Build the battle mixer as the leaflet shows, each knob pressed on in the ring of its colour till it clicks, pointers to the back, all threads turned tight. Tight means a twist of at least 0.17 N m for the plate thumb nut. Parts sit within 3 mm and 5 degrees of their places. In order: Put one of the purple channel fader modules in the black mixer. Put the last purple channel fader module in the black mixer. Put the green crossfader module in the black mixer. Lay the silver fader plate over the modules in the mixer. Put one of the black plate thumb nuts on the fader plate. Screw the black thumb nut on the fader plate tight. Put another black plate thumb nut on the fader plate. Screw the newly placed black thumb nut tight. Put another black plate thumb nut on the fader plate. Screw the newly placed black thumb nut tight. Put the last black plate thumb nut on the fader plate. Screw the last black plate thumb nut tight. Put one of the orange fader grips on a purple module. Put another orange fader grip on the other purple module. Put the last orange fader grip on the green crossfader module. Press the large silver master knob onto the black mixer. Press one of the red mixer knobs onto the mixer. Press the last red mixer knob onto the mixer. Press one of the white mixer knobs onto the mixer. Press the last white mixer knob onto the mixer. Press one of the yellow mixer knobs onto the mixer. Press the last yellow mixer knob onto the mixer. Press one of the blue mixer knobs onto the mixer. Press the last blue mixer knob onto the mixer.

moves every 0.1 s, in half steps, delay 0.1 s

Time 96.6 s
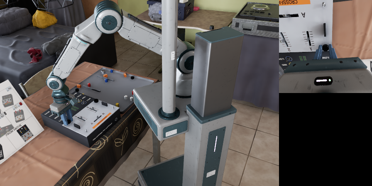C534 R403690475500600500440500420022e465568477

R500502500498614501500
R500502500500614500500
R500502500500614500500
R500502500500614500500e508518455
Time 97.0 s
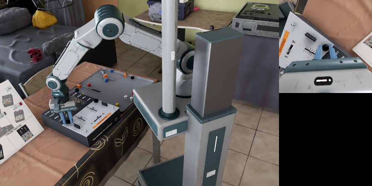C534 R403690475501600500400501493022e467570469

R498502501500614500500
R498502501500614500500
R498502501498614501500
R498502501498614501500
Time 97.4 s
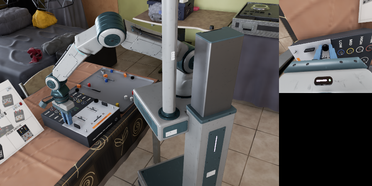C534 R403690475501600500430501571022e468574460

R498502501500614500500e508526459
R498502501500614500500
R498502501500606500500
R498502501500566500500
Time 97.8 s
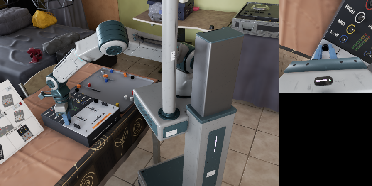C534 R403690476500600500508500600022e470578452

hold
R498502501500504500500
hold
hold
R498502501500500500514
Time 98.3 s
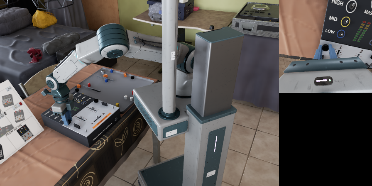C534 R403690476500600500527500596022e470580450

hold
hold
hold
R502498499500492500500
